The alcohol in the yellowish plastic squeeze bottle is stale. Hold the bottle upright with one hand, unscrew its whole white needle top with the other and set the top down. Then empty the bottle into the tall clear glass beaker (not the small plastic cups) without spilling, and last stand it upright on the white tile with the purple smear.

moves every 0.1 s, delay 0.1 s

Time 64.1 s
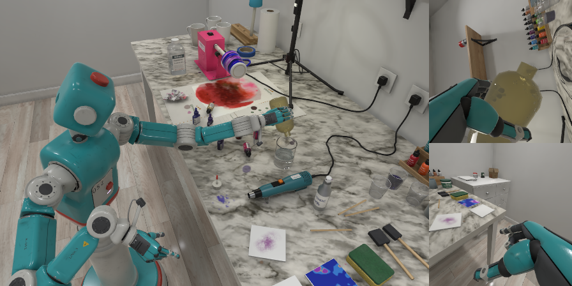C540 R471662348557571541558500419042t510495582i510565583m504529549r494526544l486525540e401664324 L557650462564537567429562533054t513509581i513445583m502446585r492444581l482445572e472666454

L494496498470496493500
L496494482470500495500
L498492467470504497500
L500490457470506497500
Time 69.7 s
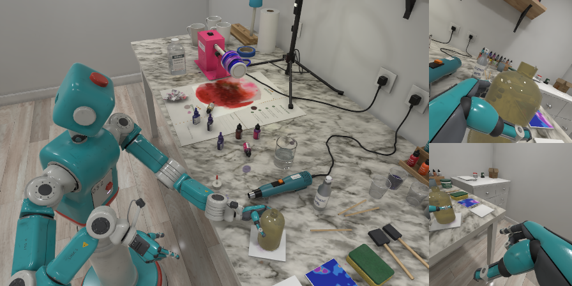C540 R471662348557570542558500419042t510495582i510565583m504529549r494526544l486525540e401664324 L537673370564515424423508437054t513509581i514444583m502445585r491444580l482445572e463676421

Lt498504498i500496500m500496499r500496500l500496500
Lt499506496i500487498m500485497r500485498l500489496
Lt498513489i500473488m500467484r500473490l498477486
Lt497511490i500475487m500471485l498478483
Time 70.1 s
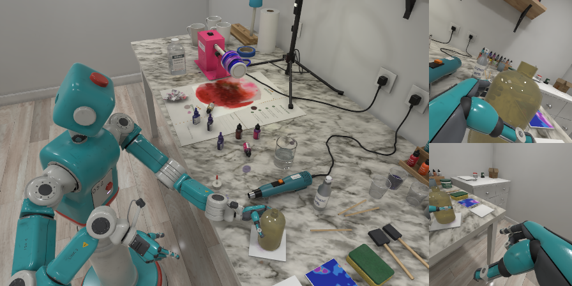C540 R471662348557570542558500419042t510495582i510565583m504529549r494526544l486525540e401664323 L537673370564515424423508437063t513515578i514438583m502439585r491438580l482440572e463676421

Lt498508493m500484489l498484486
Lm500496496r500493495
hold
hold
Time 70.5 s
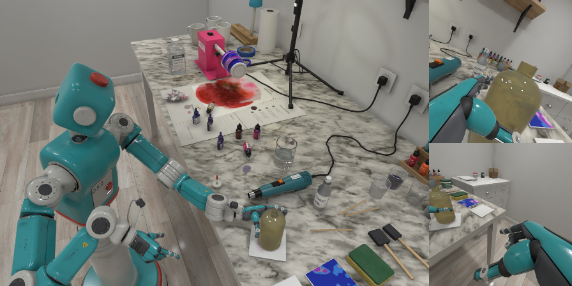C540 R471662348557570542558500419042t510495582i510565583m504529549r494526544l486525540e401664323 L537673370564515424423508437063t511525570i514413570m502412571r491413570l481420558e463676421

Lt499500500l499498497
hold
hold
Ll499498497
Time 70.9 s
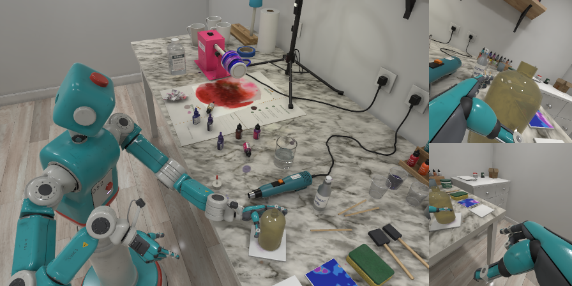C540 R471662348557570542558500419042t510495582i510565583m504529549r494526544l486525540e401664323 L537673370564515424423508437063t510525570i514413570m502412571r491412569l480419557e463676421

hold
hold
L497498503
L494498508
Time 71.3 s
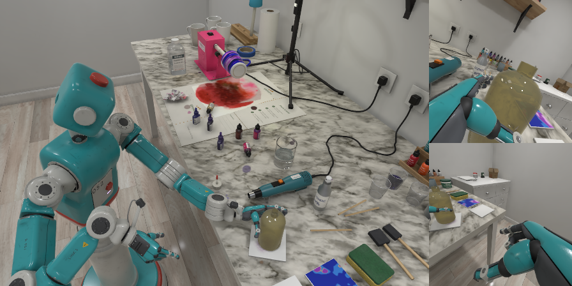C540 R471662348557570542558500419042t510495582i510565583m504529549r494526544l486525540e401664323 L537673370564515424423508437063t510525570i514413570m502412571r491412569l480418556e463676421

L489497514
L485494519
L481490522
L480486524e498512524
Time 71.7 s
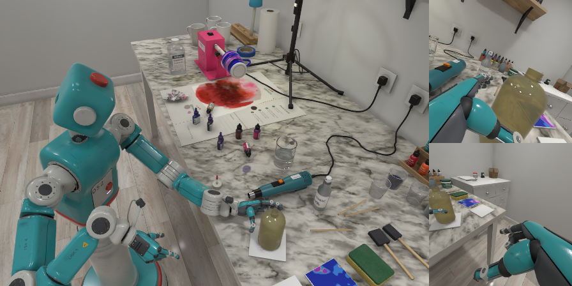C540 R471662348557570542558500419042t510495582i510565583m504529549r494526544l486525540e401664323 L533672374564515424423508437063t510525570i514413570m502412571r491412569l480418556e461682426

L480481524e501507524
L483481520e502503517
L488485514e501501510
L493491508e501499504
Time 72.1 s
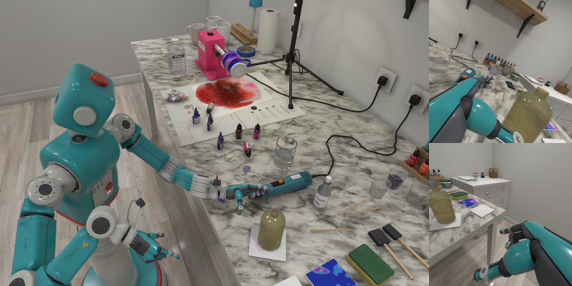C540 R471662348557571542558500419042t510495582i510565583m504529549r494526544l486525540e401664323 L526665383564515424423508437063t510525570i514413570m502412571r491412569l480418555e460686436

L497496504e501499501
hold
hold
hold
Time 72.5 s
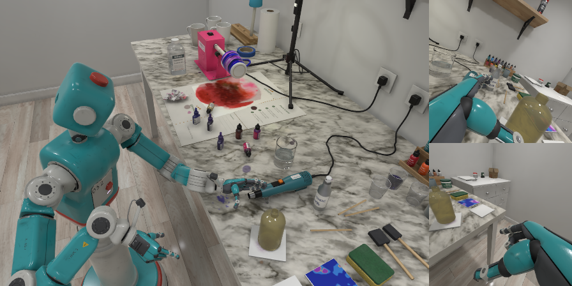C540 R471662348557571542558500419042t510495582i510565583m504529549r494526544l486525540e401664324 L524663385564515424423508437063t510525570i514413570m502412571r491412569l480417555e461686438

hold
hold
L499500500
hold
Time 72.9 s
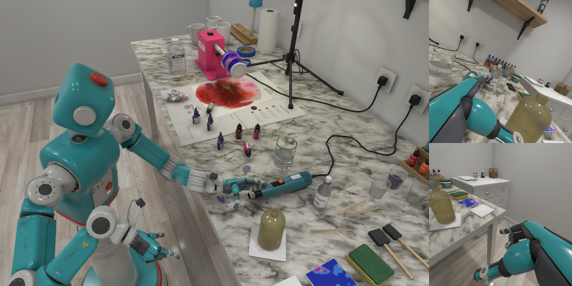C540 R471662348557571542558500419042t510495582i510565583m504529549r494526544l486525540e401664323 L524663385564515424423508437063t510525570i514413570m502412571r491412569l479417555e461686438

L499499500
hold
hold
hold
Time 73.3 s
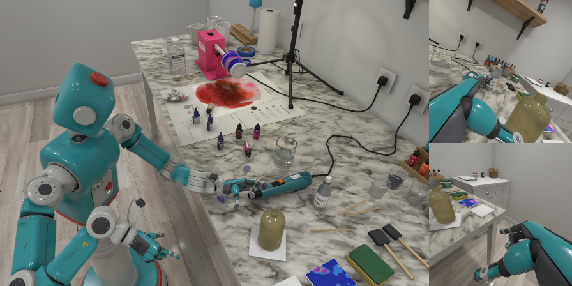C540 R471662348557571542558500419042t510495582i510565583m504529549r494526544l486525540e401664324 L524663385564515424423508437063t510525570i514413570m502412571r491412569l479417555e460686437

hold
hold
hold
hold
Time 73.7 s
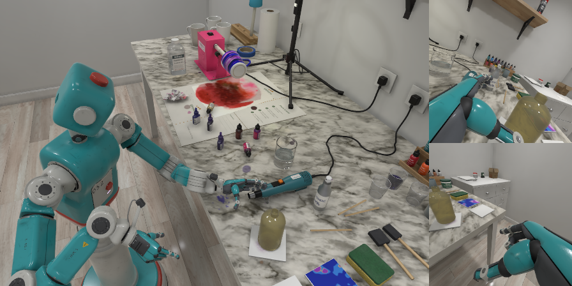C540 R471662348557571542558500419042t510495582i510565583m504529549r494526544l486525540e401664324 L524663385564515424423508437063t510525570i514413570m502412571r491412569l479417555e461686437

hold
hold
hold
hold
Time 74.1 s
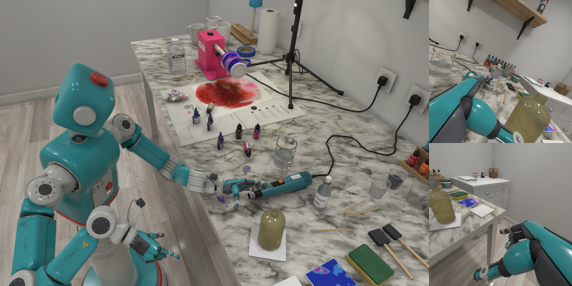C540 R471662348557571542558500419042t510495582i510565583m504529549r494526544l486525540e401664324 L524663385564515424423508437063t510525570i514413570m502412571r491412569l479417555e461686437

hold
hold
hold
hold
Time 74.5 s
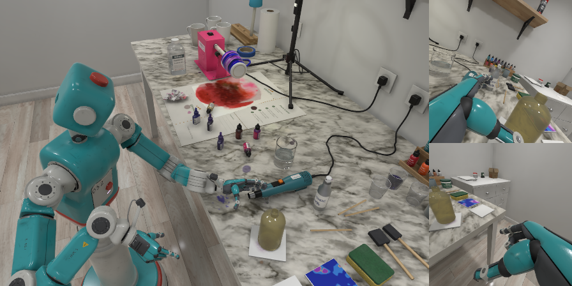C540 R471662348557571542558500419042t510495582i510565583m504529549r494526544l486525540e401664324 L524663385564515424423508437063t510525570i514413570m502412571r491412569l479417555e461686437

done
